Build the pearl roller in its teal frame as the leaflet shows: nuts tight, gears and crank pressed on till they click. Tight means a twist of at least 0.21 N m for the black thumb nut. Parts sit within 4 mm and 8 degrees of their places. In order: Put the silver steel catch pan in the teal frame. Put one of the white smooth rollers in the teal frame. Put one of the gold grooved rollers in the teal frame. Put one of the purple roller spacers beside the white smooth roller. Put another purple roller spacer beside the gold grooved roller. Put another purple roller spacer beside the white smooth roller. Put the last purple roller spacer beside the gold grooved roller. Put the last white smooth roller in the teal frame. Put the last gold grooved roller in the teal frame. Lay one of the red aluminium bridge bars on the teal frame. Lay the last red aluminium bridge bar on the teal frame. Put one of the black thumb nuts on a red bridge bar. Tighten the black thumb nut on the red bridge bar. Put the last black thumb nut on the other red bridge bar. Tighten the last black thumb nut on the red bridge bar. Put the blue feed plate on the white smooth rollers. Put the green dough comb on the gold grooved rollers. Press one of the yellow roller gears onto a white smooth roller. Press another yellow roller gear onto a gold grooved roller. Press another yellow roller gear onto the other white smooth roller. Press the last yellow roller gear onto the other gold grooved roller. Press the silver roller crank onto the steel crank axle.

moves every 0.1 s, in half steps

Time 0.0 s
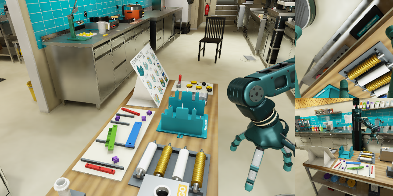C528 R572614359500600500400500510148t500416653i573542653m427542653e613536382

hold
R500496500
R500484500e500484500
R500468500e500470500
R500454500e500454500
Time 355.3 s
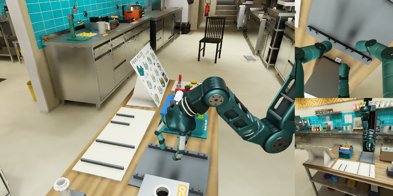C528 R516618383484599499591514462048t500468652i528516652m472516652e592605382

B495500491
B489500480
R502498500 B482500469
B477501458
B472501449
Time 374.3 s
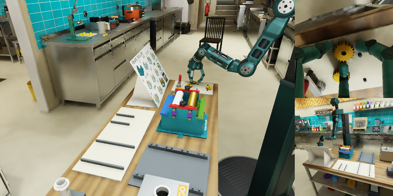C528 R575645582500600500547500412047t500468652i528516652m472516652e637604531

hold
hold
Rt500504501i497498501m503498501
hold
Rt500504500i496498500m504498500
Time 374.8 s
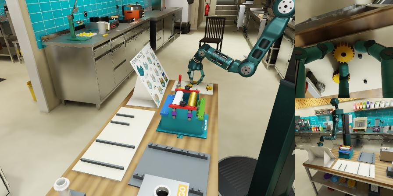C528 R575645582500600500547500412042t500471653i526515653m474515653e637604531

Rt500506500i495497500m505497500
Rt500506500i495497500m505497500
Rt500505500
Rt500506500i495497500m504497500
Rt500503500i498499500m505497500
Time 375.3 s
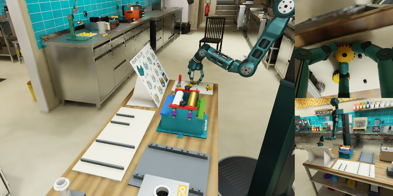C528 R575645582500600500547500412031t500478653i521512653m479512653e637604531

Rt500503498i496497498m504498498
Rt500509495i488493494m512493494
Rt500515492i480489489m519489489
Rt500517493i479488489m520488489
Rt500516493
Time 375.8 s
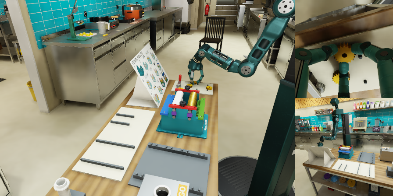C528 R575645582500600500547500412027t500479652i520511652m481511652e637604531

hold
hold
hold
R499476498497500502500
R496454493490500503500
R489442472473502508500
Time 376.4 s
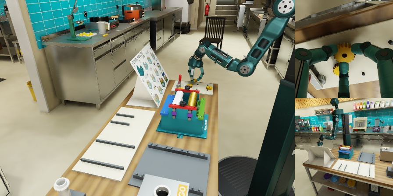C528 R575639580498600495547497412027t500479652i520511652m481511652e636604532

R484444443453502515500
R479456413442502519500
R476468396437500519500
R475476386439500518500
R476480383440500515500
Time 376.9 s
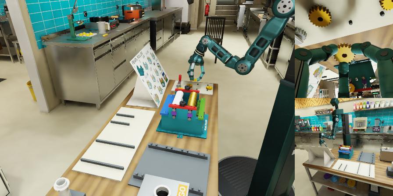C528 R568629554483584448549462422027t500479652i520511652m481511652e634603535

R476484380442500514500
R478486379442500514500
R478486379442500514500
R479486381442502512500
R479484381442502512500
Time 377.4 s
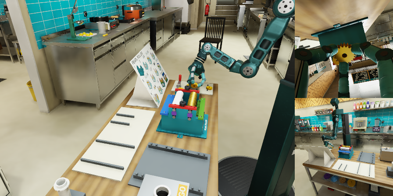C528 R562624523475546415555435448027t500479652i520511652m481511652e639605529

R479484381442502512500
R479486390446502510500
R483490404452502509500
R487492424460502506500
R489496444469502506500
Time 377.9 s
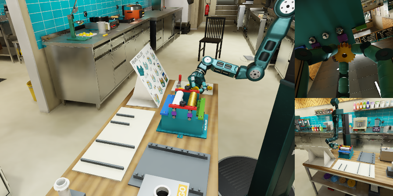C528 R557620498472505404561424478027t500479652i520511652m481511652e644607523

R493498467483502503500
hold
hold
hold
hold
R496500497
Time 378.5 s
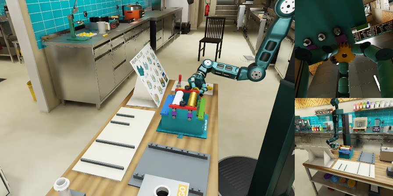C528 R557620495471501404561423481027t500479652i520511652m481511652e645607522

R494498494503498501500
R495498491
R497500490
R498500492
R498500492
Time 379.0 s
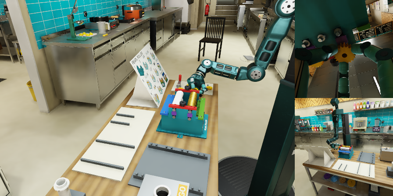C528 R556619493472502404562424481027t500479652i520511652m481511652e644607522

R498500492
R498500492
R498500492
R499500489
R498500488
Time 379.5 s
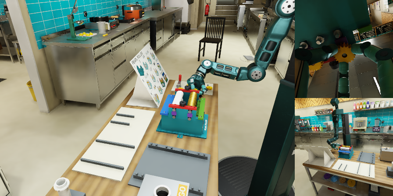C528 R555619490472502404562424481027t500479652i520511652m481511652e644607521

R497500490
R498500492
R499500494
hold
hold
Rt500508497i490494496m510494496
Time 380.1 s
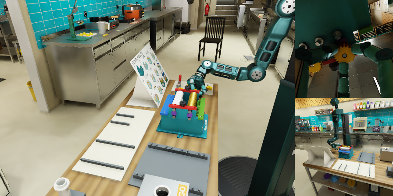C528 R555620489472502404562424481028t500479652i520512652m481511652e644607521

Rt500499500i499500500m501500500
Ri501500500m499500500
Rt500499500i501501500m499501500
Rt500498500i502501500m498501500
hold
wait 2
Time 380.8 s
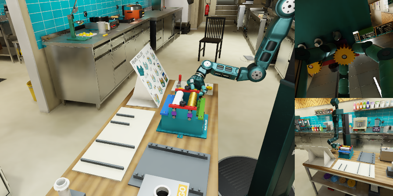C528 R555620489472502404562424481034t500476652i522513652m478513652e644607521

R502500512i500500499
R510500534t500498500
R514500561512500498500i501500500
R517502582533498493500t500498500m499500500
R514504598551496489500
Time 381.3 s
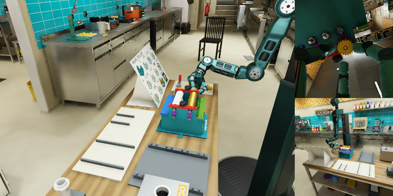C528 R557620500473512405560425473035t500474652i523513652m478513652e643607523

R510506611562496488500
R509506619566498486500
R509506621567498485500
R510506620569498484500
R510506620569498484500
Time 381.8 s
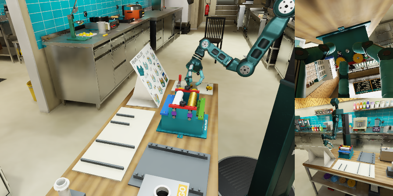C528 R560623531479565427553444436036t500474652i523513652m477513652e634603531

R512506619570498481500
R511506618572500480500
R510508607570500481500
R510516591565498482500
R509522569557498484500
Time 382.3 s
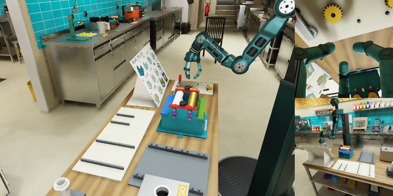C528 R564627561493597476547482414036t500474652i523513652m477513652e627601533

R507528544548498487500
R504522523532498491500
hold
hold
R500502500502500499500
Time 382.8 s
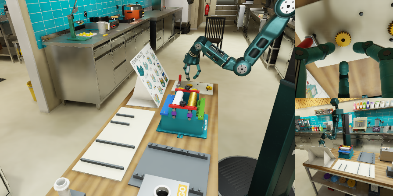C528 R565631568500600499547500412036t500474652i523513652m477513652e628602529

hold
hold
R499520503t500494500i505503500m495503500
R500542504
R502554503
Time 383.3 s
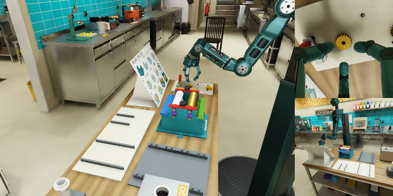C528 R565635568501600500547500412044t500469652i526515652m474515652e629602529

R501552502
R501544502501500502500
R500532500
R500516500
hold
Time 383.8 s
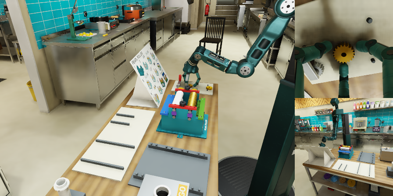C528 R565645568500600500547500412048t500468652i528516652m472516652e632603528

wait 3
R500502500
hold
hold
Rt500505500i496498500m504498500
hold
hold
Rt500505500i496498500m504498500
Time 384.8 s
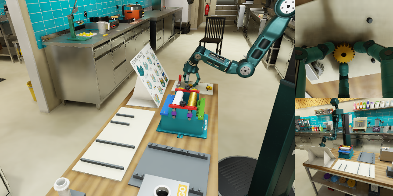C528 R565645568500600500547500412040t500472652i525514652m475514652e632604528

Rt500505500m504498500
Ri497498500
Rt500505500i497498500m504498500
Rt500505500i497498500m504498500
Ri497498500
Rt500503498i496498498m504498498
Rt500509495i488493494m511493494
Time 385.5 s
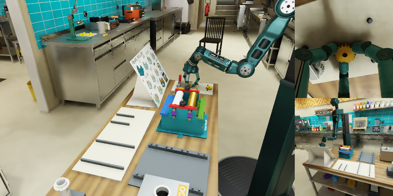C528 R565645568500600501547501412030t500479653i521512652m479512653e632604527

Rt500515493i481489490m519489490
Rt500516493i481489490m519489490
Rt500515493
hold
hold
R500478500497502499500
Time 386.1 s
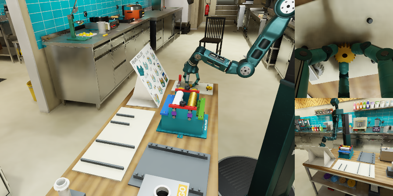C528 R565645568500600500547500412027t500480652i520512651m481511651e633604527

R500456496491504500500
R494446481470512501500
R488454458449520499500
R477464430435526498500
R465476409426526496500
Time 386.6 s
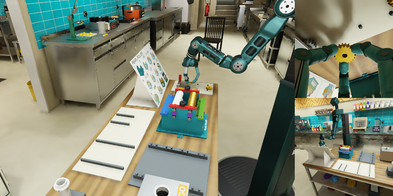C528 R562634556497593463533466412027t500480652i520512651m481511651e625599533

R458484397425526494500
R455490392425524494500
R455492388427524493500
R457492387426524491500
R457494387428524490500
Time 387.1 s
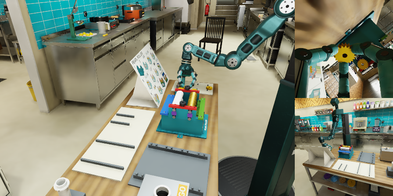C528 R550630526489552415514416447027t500480652i520512651m481511651e618595537

R458496388429526492500
R462496395433524492500
R469500407440522490500
R477504426452520492500
R483506445465516495500
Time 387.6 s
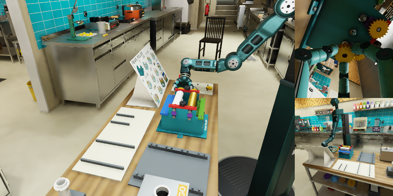C528 R541629503474505404501400494027t500480652i520512651m481511651e617595534

R492504470480510497500
R497502490
hold
hold
R499500498502498499500
R498502497502494499500
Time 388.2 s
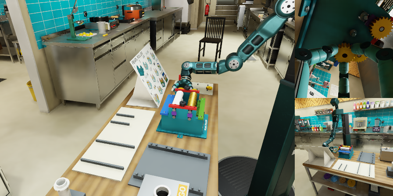C528 R540629500471500404500400500027t500480652i520512651m481511651e617595532

R497502495
R495502491500496500500
R496500489
R498498488
R499500489
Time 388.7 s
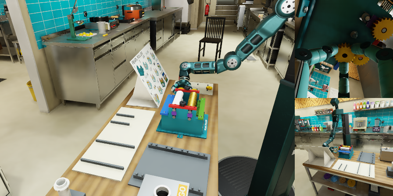C528 R539629498474500403500400500027t500480652i520512651m481511651e614594532

R498500492
R498500492
R497500490
R496500489
R496500489
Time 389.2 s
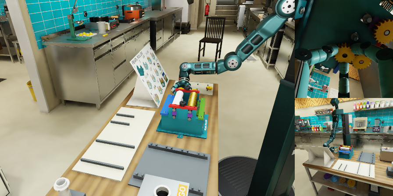C528 R539629495474500403500400500027t500480652i520512651m481511651e614594531

R497500490
R498500492
R498500492
hold
hold
R499500498
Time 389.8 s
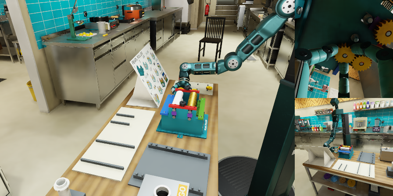C528 R538629494474500403500400500027t500480651i520512651m481511651e614594530

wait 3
Rt500509497i488493495m512494495
Rt500501499i498499499m502499499
Rt500499500i501500500m499500500
Rt500499500i501501500m499501500
Rt500498500i501501500m498501500
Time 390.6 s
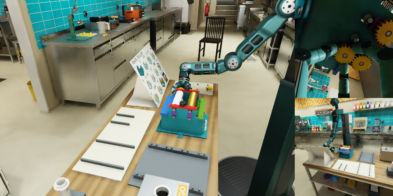C528 R538629494474501403500400499031t500478652i522513652m479512651e614594530

hold
R501500506
R508500527
R519498554511496503500
R536490576534484511500t500498500
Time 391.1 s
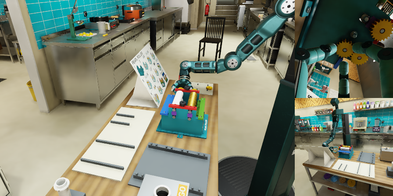C528 R541629501476506403502400494033t500477652i522513652m478513651e615594533

R553484590554472518500
R570486596566466520500t500497501m499501501
R582490596569466521500
R590492594569466521500i501500501
R593494592568466519500
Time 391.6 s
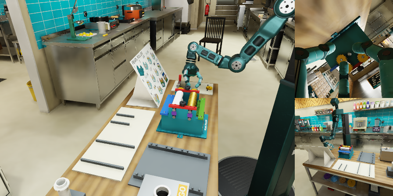C528 R561627527496558419527422443036t500473653i523513652m477513652e623598535

R594496589570466518500
R596496586571466515500
R600494584572464514500
R594498578572464514500
R583506566569466512500
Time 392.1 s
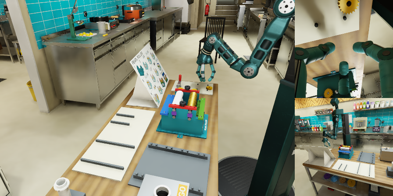C528 R586628550502595470556474422037t500473653i523513653m477513652e639605528

R568512551560470510500
R546518534548476508500
R524520519532484505500
R509512509517492502500
hold
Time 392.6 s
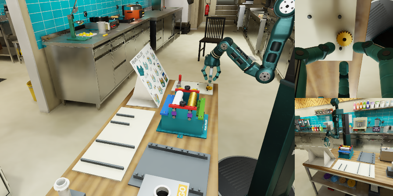C528 R594631557500600500568500427037t500473653i523513653m477513652e656609518

hold
hold
hold
hold
R501500497
hold
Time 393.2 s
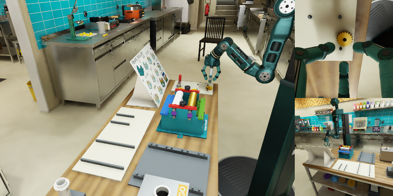C528 R594631557500600501569501427037t500473653i523513653m477513652e656609518

hold
hold
R502520503t500496500i503502500m496502500
R504540507497500499500t500494500i505503500m495503500
R506552506
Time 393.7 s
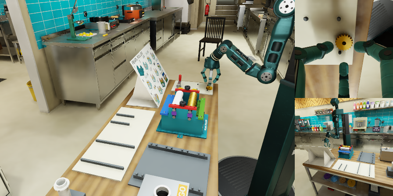C528 R595636558500600499569499427044t500469653i526515653m474515652e658609517

R502552503
R501544502
R500532500
R500516500501500502500
hold
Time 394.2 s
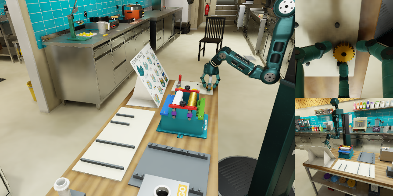C528 R595645558500600499569500427048t500468653i528516653m472516652e662609515

hold
hold
Rt500506500i495497500m504498500
hold
Rt500506500i495497500m504498500
Rt500506500i495497500m504498500
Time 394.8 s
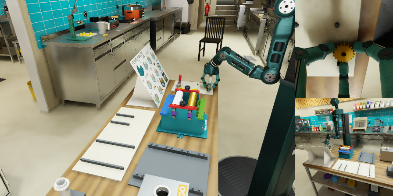C528 R595645558500600500569500427038t500474653i523514653m476514652e662609515

Rt500506500i495497500m504498500
Rt500506500i495497500m504498500
Rt500506499i495497499m504498500
Rt500500499i499499499m504498500
Rt500507497i491495496m507496497
Rt500513494i483490491m515492492
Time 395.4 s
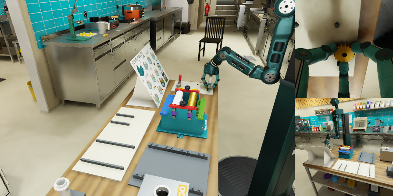C528 R595645558500600500569500427030t500478653i521512653m479512653e662609515

hold
hold
hold
hold
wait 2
R500476500497502499500
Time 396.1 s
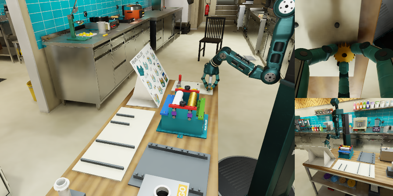C528 R595645558500600500569500427027t500479652i519511652m480511652e662609515

R498454497491504500500
R487444482472512500500t500513494i484490492m514492493
R476452461450522501500i484490492
R458468434435528498500t500515494i482489491m516491492
R444484412426528496500t500516493i480488489m518490491
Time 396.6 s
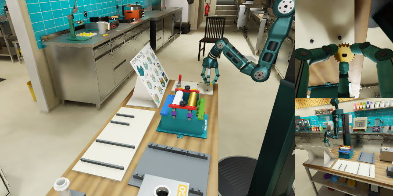C528 R590634549497595469558476422027t500479652i519511652m480511652e650608522

R434492399425528494500t500517492i479487488m519489490
R432494396430528494500i479487488
R432496396431526491500i479487488
R431496394430526489500
R431494397429528487500
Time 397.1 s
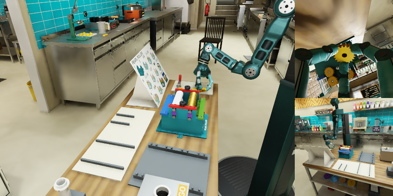C528 R573631521489559420537428442027t500480652i519511652m480511652e640606527

R432494399428528486500
R440494405430526486500
R451498417435524486500
R465502435449520487500
R476504454463514491500
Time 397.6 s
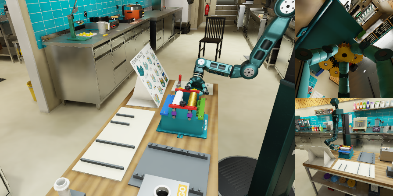C528 R558628498475509404519403486027t500480652i519511652m480511652e637605526

R488504475479508496500
R495502491492504498500
Rt500512495i485490493m513492494
Ri485490493
Ri485490493
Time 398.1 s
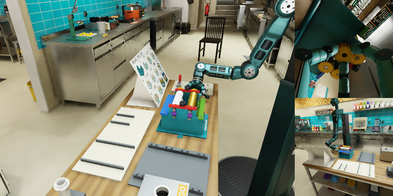C528 R556629495471500404516401495027t500479652i519511653m480511652e637605525

R501500497504496500500i485490492
R500500496506492499500
R498500492504492500500
R497502490
R497500490
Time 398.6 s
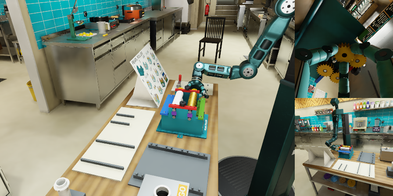C528 R556629493476503403516402493027t500479652i519511653m480511652e635605525

R497500490
R498500492
R498500492
R498500492
R497500490
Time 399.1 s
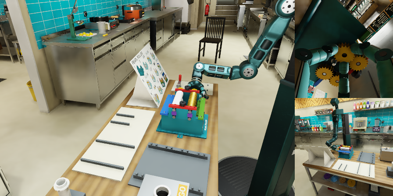C528 R555629491475503403516402493027t500479652i519511653m480511652e635605524

R498500488
R498500488i485490492
R497500490t500513494i484489491m515491492
Rt500515493i481488490m517490491
Rt500516492i479487488m519489490
R499500494t500517492i479486488
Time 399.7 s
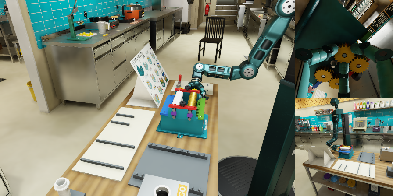C528 R555629490475503403516402493027t500480652i519511653m481511651e635605524

R499500498i479486488
Ri479486488
Ri479486488
Ri479486488
Ri479486488
Ri479486488
Rt500512495i485490492m513492494
Rt500503499i495497499m504498499
Rt500499500i501500500m499500500
Rt500499500i501501500
